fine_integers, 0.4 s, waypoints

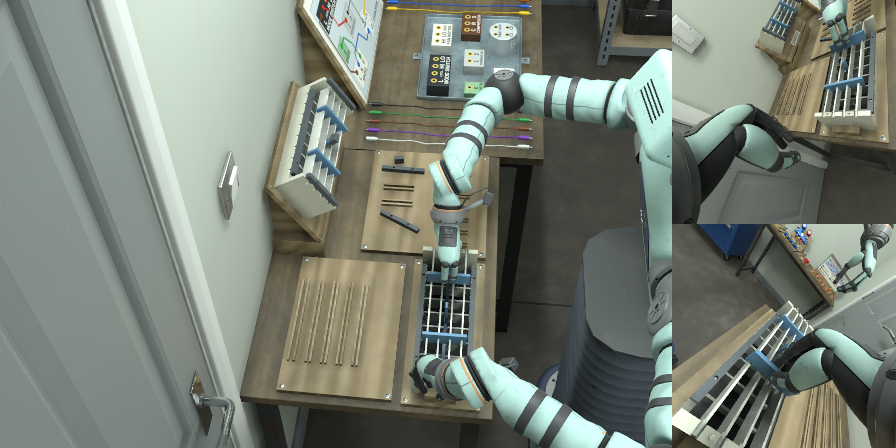R 468 37 100, 0 1 -100, 1 100 1, 2, tips 13 31 104, 18 46 105, 4 46 105. L 480 348 187, 0 0 -100, -77 64 0, 14, tips 13 -26 104, 18 -53 106, 3 -53 106. Base. Camera 462 1104 1523, 13 -63 -76, -99 -14 -6
46763,3692,10046,183,31390,103,243,1255,3108,10390,1814,4598,10470,382,4625,10461,48023,34812,18733,13265,-28447,58,1416,1290,-2600,10423,1766,-5297,10553,309,-5254,10554,0,0,0

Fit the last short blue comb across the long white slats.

46740,3680,9655,181,31386,105,8,1192,3686,10196,1787,4303,10360,421,4344,10357,48032,34804,18728,13265,-28447,52,1412,1306,-2609,10424,1796,-5348,10508,307,-5248,10549,4,2,2
